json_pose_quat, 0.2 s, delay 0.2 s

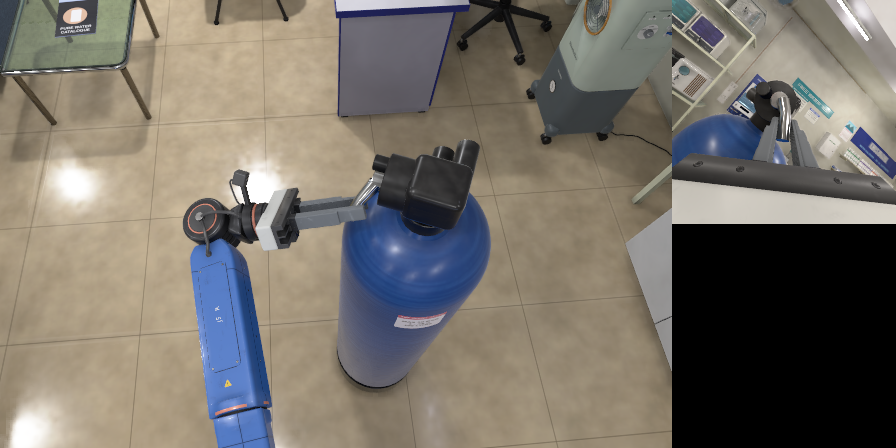R 912 -21 1274, 24 -93 28, -86 -7 51, 22. Camera 517 -75 2026, 43 10 -90, 25 -97 1
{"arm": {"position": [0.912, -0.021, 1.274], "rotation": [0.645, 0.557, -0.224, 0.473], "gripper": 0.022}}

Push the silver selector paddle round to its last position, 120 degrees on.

{"arm": {"position": [0.901, -0.021, 1.289], "rotation": [0.705, 0.604, -0.124, 0.349], "gripper": 0.000}}
